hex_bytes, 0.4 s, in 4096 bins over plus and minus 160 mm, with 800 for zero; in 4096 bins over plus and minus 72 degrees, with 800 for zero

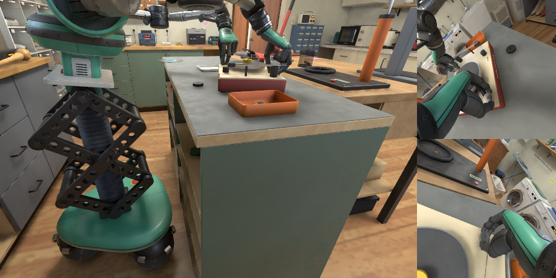R 246 128 789, 0 100 1, 97 1 -25, 17, tips 14 29 124, 24 62 126, 5 61 125, -10 41 57, -21 40 52. L 70 126 988, -1 100 1, -23 -1 97, 17, tips 17 -30 124, 24 -61 125, 7 -63 125, -9 -41 57, -21 -41 51. Base. Camera 1057, 1 47 88, 100 -1 0

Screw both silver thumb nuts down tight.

7FA8048007F97FA9C1F918008008008008008008008008008058167F77F78167EB8057ED8008058029CEFA38008008008008008008008008007F97E17EF800800800800800800
